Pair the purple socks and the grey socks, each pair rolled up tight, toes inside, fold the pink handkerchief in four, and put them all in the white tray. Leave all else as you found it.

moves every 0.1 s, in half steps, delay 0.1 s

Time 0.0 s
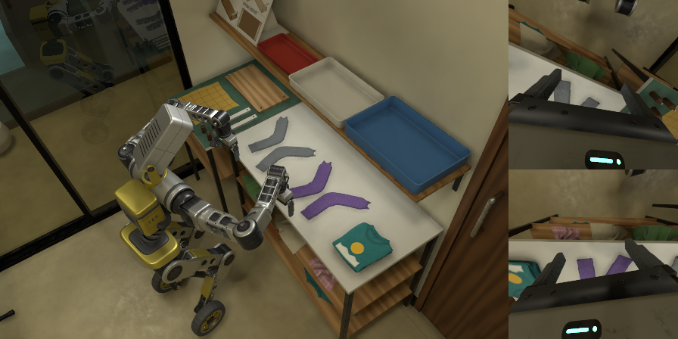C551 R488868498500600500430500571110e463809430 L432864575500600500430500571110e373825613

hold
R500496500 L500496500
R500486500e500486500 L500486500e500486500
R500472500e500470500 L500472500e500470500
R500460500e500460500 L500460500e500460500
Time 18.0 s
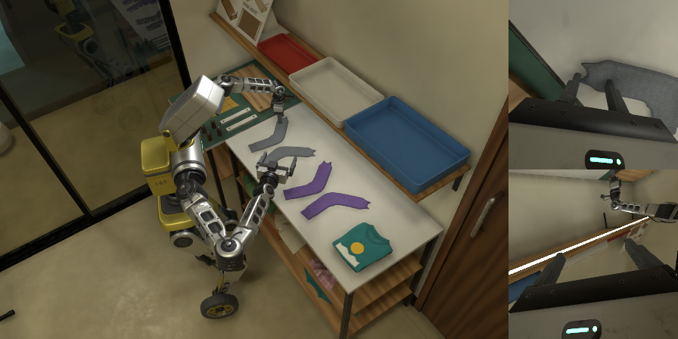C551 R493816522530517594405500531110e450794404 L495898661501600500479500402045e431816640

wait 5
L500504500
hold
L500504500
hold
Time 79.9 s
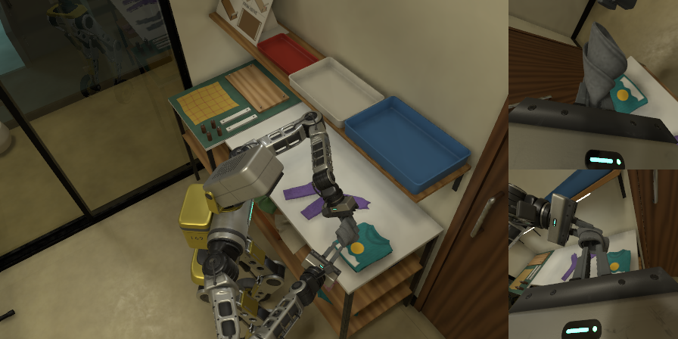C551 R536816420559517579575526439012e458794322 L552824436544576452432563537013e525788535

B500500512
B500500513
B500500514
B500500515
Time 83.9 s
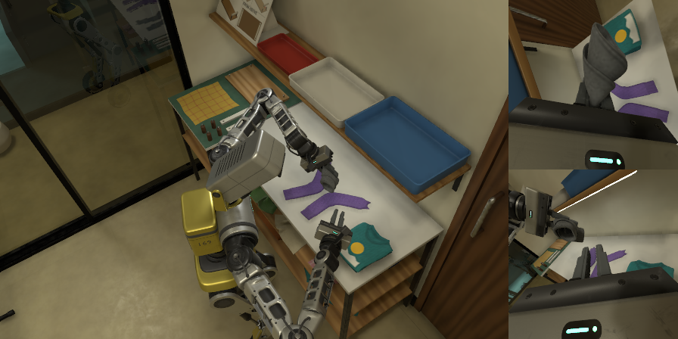C551 R541816452531517594590526466012e497795334 L539812494560579485422561510013e479782570

L452452583514482503500e438478528
L452454583512482504500
L452454583512482504500
L450452584514484503500
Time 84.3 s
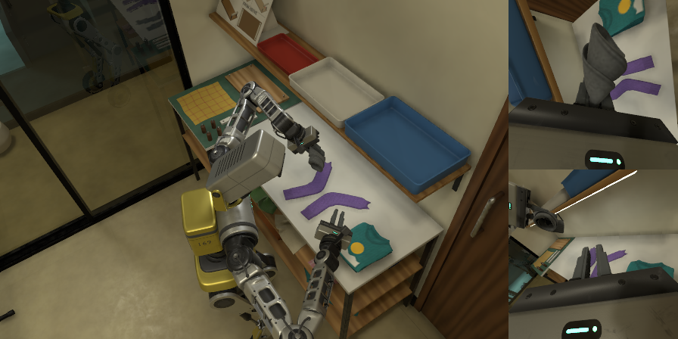C551 R541816452531517594590526466012e497794334 L528802512560580500420560506013e465779576

L452450583514484503500
L456450581513482501500
L473448581513482499500
L494444578512484497500
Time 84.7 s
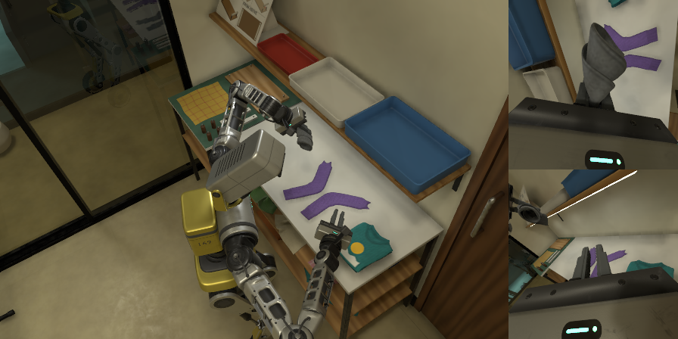C551 R541816452531517594590526466012e497794334 L519791530558580515419559502013e455780579

L520440574512484493500e490488498
L538436571512484488500
L545436566512484488500
L544442560512486488500
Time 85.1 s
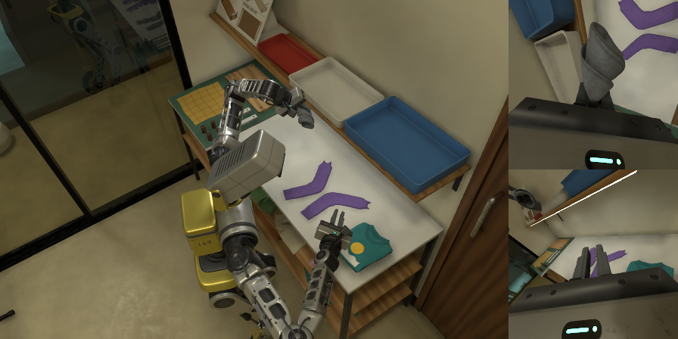C551 R541816452531517594590526466012e497794334 L524777547560574529423564498013e455777578

L534456546511490489500
L523470529505494491500
L512484514502496495500
hold
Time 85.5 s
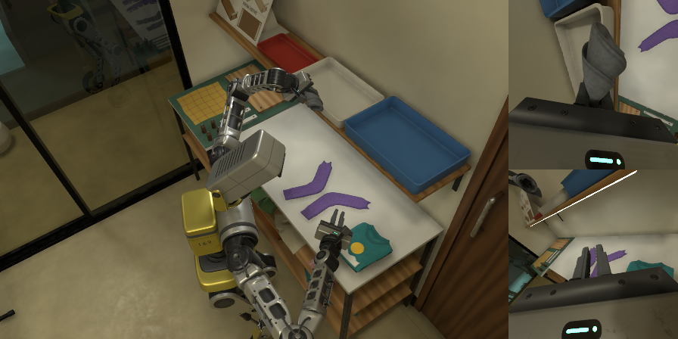C551 R541816452531517594590526466012e497794334 L530768556563569537427569496013e457775577

hold
hold
hold
L513502505497498499500
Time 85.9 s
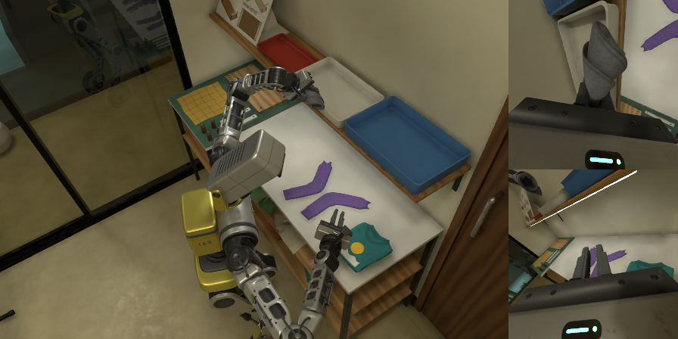C551 R541816452531517594590526466012e497794334 L530768556563568538428569497013e457775577

L530502514494494500500
L551502524487488501500
L570502532484484498500
L580504536483482496500
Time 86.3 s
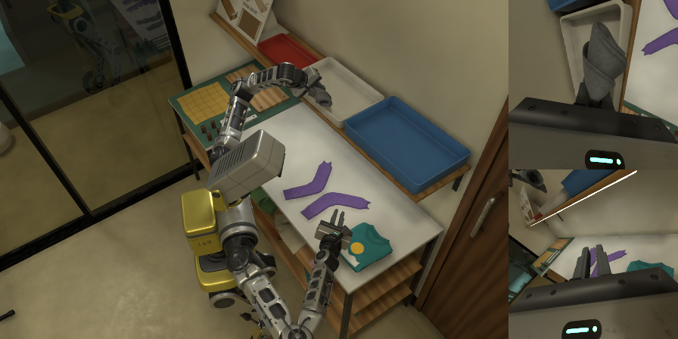C551 R541816452531517594590526466012e497794334 L541769561560571536428568485013e463774575

L585504538481482497500
L586504540481482497500
L584508541482484499500
L582518540487486499500
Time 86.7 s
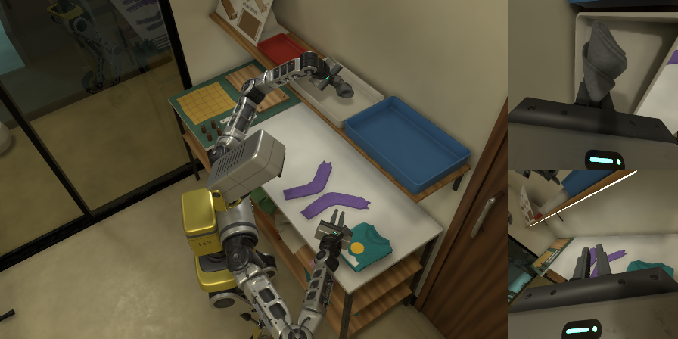C551 R541816452531517594590526466012e497794334 L560770569555576533432565466012e474772568

L576530538489490500500
L565542536493496503500
L552550532495498504500
L532554519496500506500
